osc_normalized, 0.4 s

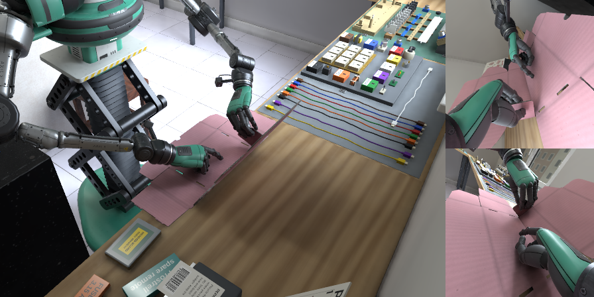R 438 -44 746, 13 31 -94, 63 71 32, 0, tips 32 78 94, 30 111 121, 5 41 64, -10 37 59, -22 38 54. L 493 109 815, 60 -9 -80, -6 99 -15, 0, tips 15 -41 123, 20 -52 125, 4 -54 124, -13 -57 121, -28 -51 109. Base. Camera 942 -649 1535, -43 61 -67, 81 59 2

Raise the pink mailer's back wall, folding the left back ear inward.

[0.000, 0.000, 0.000, 0.000, 0.000, 0.000, 1.00, 0.000, 0.000, 0.000, 0.000, 0.000, 0.000, 0.000, 0.000, 0.000, 0.000, 0.000, 0.000, 0.000, 0.000, 0.000, 0.048, -0.036, 0.084, -0.048, 0.152, 0.074, 1.00, -0.035, 0.103, 0.044, 0.004, -0.091, 0.042, -0.004, -0.037, 0.016, -0.006, -0.005, -0.002, -0.001, -0.007, 0.000, 0.000, 0.000, 0.000]
